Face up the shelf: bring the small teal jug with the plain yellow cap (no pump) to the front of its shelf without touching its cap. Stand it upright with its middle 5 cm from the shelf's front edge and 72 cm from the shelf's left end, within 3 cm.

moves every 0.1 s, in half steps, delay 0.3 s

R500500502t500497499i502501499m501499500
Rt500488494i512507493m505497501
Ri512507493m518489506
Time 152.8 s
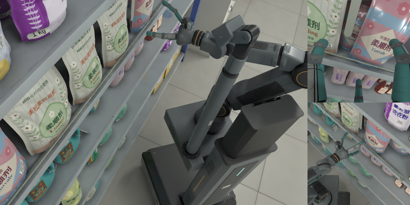C554 R522682474410507543544516588142t500418647i571541647m429541647e648665414

Rm518490505
Rm519490504
Rm519489502
Rm519489501
Rm518489499
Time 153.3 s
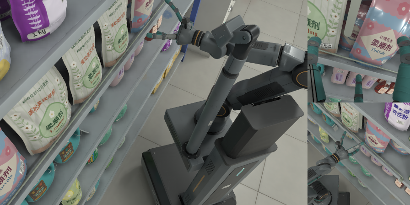C554 R522682474410507543544516588142t500406641i582547640m447530652e648665414

Rm518489498
Rm518490496
Rm518490495
Rm517490494
Rm517490492
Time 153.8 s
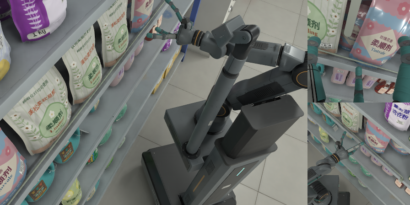C554 R522682474410507543544516588130t500406641i583548640m474515651e648665414

Rm516491491
Rm515491490
Rm514492489
R500498502t500499500m514492488
Rm513493487
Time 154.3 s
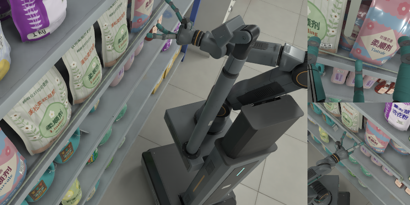C554 R522682474410507543544516588111t500406641i583548640m499501640e648665414

R500498504t500498500m510494488
Rt500498499m507496490
Rm504498492
Rm502499493
Rm501499493
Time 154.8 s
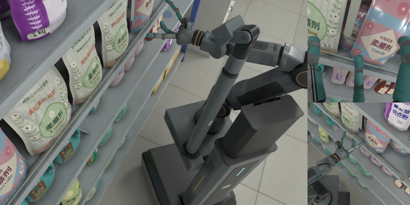C554 R522682474410507543544516588124t500404640i583548640m516491623e648665414

R498498498498500500500t500499499m501499493
R494494488494496500500m501499493
R486488474488490500500m501500493
R480484454480484498500t500499500m500500494
R477486438474480498500m500500494
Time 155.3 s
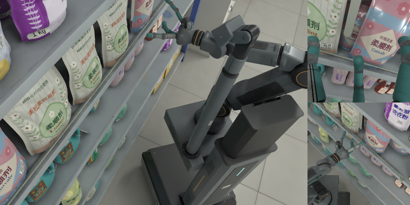C554 R521681474410507543543517588127t500403639i583548640m519489612e648665414

R481494424470476498500m500500494
R487504418470474500500m500500494
R491520414470474500500t500501500m499500494
R491536416472476498500m499501494
R483550426476480494500m499501495e497494568
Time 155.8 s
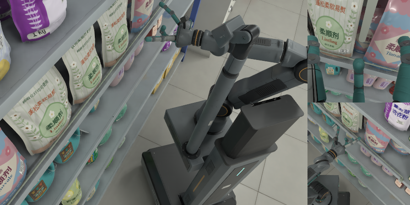C554 R517680460405515527530533589127t500402639i583548640m519489602e652666422

R473558438480486490500e477480568
R466554454484492488500t500499500
R466548468488496486500
R474536480
Rt500501500
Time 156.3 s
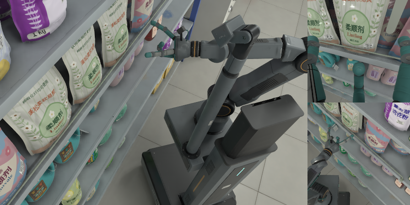C554 R513689445403521510519548586126t500402639i583548640m518490595e651664434

hold
hold
hold
Rt500499500
R500502502
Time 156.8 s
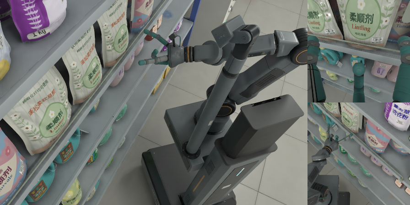C554 R510694442404526509521549584126t500403639i583548640m518490595e647661438

R500510502e500514502
R500524502t500501500e500528502
R500538502e502544502
R500552502e500550502
R500564502e498552502
R500564502t500499500e498552502
